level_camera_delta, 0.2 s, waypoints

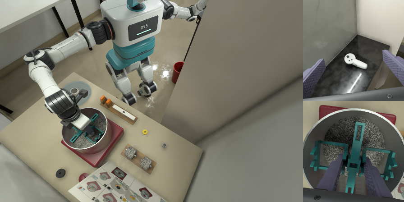R -255 667 213, 0 100 0, 84 0 -54, 44. L 461 490 793, 7 52 -85, -99 -6 -12, 128. Base. Camera 1627, 7 87 49, 100 -8 0

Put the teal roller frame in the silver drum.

R500514500500500500490 B500500500
